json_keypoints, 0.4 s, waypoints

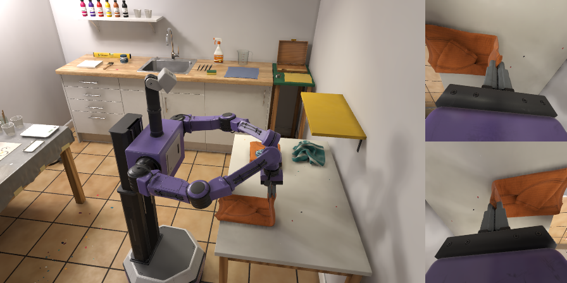R 633 -101 192, 12 1 -99, -99 -7 -12, 6. L 622 33 192, 12 1 -99, 99 8 12, 7. Base. Camera 604 -1133 1094, -20 82 -53, 97 24 0
{"right": {"points": [618.0, -102.7, 310.9, 645.6, -100.5, 193.5, 619.6, -102.4, 190.2]}, "left": {"points": [607.5, 31.5, 311.4, 634.8, 34.1, 193.8, 608.5, 32.1, 190.7]}, "base": [0.0, 0.0, 0.000]}

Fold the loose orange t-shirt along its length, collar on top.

{"right": {"points": [620.1, -102.9, 310.7, 648.5, -100.6, 193.3, 621.3, -102.7, 189.9]}, "left": {"points": [609.9, 31.4, 310.9, 636.6, 34.1, 193.3, 612.1, 32.2, 190.3]}, "base": [-1.2, 0.0, 0.000]}
